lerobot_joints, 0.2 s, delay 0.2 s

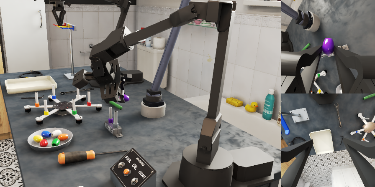R joints -1 -19 91 2 109 -1, 300 -468 323, 0 3 -100, 0 100 3, 66. L joints 48 -2 117 40 71 7, 183 149 140, -45 -40 -80, 29 78 -55, 23. Camera 451 988 452, -35 -88 -32, -93 36 3
{"right_j1.pos": -1.1, "right_j2.pos": -19.5, "right_j3.pos": 90.8, "right_j4.pos": 2.0, "right_j5.pos": 108.6, "right_j6.pos": -0.7, "right_grip.pos": 100, "left_j1.pos": 48.0, "left_j2.pos": -1.7, "left_j3.pos": 116.8, "left_j4.pos": 39.8, "left_j5.pos": 70.7, "left_j6.pos": 6.9, "left_grip.pos": 35}

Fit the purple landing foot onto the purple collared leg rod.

{"right_j1.pos": -1.1, "right_j2.pos": -19.5, "right_j3.pos": 90.8, "right_j4.pos": 2.0, "right_j5.pos": 108.6, "right_j6.pos": -0.7, "right_grip.pos": 100, "left_j1.pos": 47.9, "left_j2.pos": 2.9, "left_j3.pos": 110.3, "left_j4.pos": 41.4, "left_j5.pos": 77.2, "left_j6.pos": -19.4, "left_grip.pos": 29}
